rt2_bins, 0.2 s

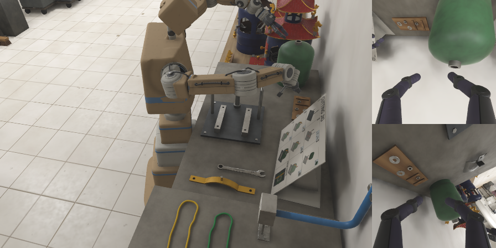R 601 -76 189, 29 68 -67, -69 64 34, 44, tips 0 -31 146, 0 30 146. L 638 232 316, 68 -49 -54, 45 86 -22, 54, tips 0 36 146, 0 -35 147. Base. Camera 100 -1340 1066, -2 76 -65, 100 -2 -6

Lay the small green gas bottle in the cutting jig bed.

0 128 136 113 135 110 138 166 128 128 128 128 128 128 145 132 128 126 106 117 144 128 128 128 128 128 128 128 128 128
